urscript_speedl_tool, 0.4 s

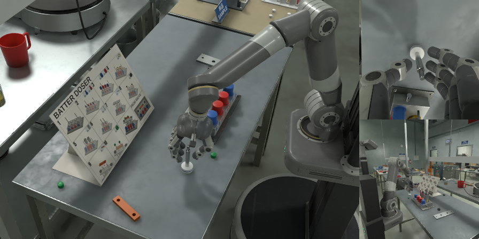R 63 1109 1008, -11 99 2, -98 -11 16, 27, tips 0 -26 176, 30 25 178, 0 24 178, -30 25 178. Base. Camera 2017, 2 69 72, 100 -3 0

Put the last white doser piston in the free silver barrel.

speedl(in_tool([0.000, 0.000, 0.000, 0.00, 0.00, 0.00]), a=5)
rq_move(232)
set_thumb([0.000, 0.019, 0.000])
set_index([0.000, -0.018, 0.000])
set_middle([0.000, -0.022, 0.000])
set_ring([0.000, -0.020, 0.000])
set_base([0.000, 0.000, 0.000])
